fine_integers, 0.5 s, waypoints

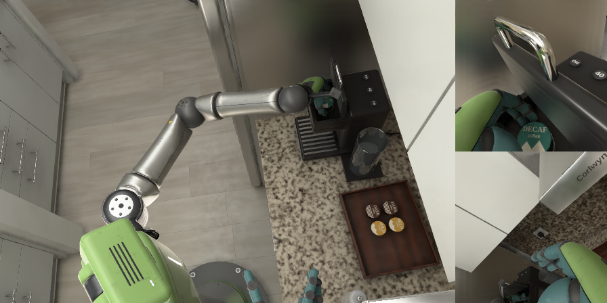R 344 -114 1480, 37 93 -6, 90 -38 -21, 96, tips 15 -12 123, 21 106 124, 4 106 125, -13 107 122, -28 104 102. L 695 317 1152, 30 -20 -93, -55 -84 1, 54, tips 15 -13 124, 23 -81 126, 6 -81 125, -10 -40 63, -21 -39 58. Camera 327 -192 2213, 3 42 -91, 91 -39 -15
34446,-11425,147971,-15927,-8448,-13059,9600,1492,-1201,12307,2112,10563,12425,393,10632,12533,-1256,10667,12163,-2816,10435,10224,69481,31705,115190,28583,-8482,5262,5365,1486,-1251,12440,2342,-8122,12566,638,-8111,12541,-981,-4016,6336,-2129,-3860,5771

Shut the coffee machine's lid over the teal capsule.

34449,-11427,147981,-15924,-8450,-13063,9600,1492,-1200,12307,2112,10562,12425,393,10631,12533,-1256,10666,12164,-2816,10434,10224,65114,32910,123039,26902,-16366,6864,5371,1494,-1261,12442,2336,-8120,12569,633,-8118,12537,-981,-4016,6536,-2131,-3856,5942
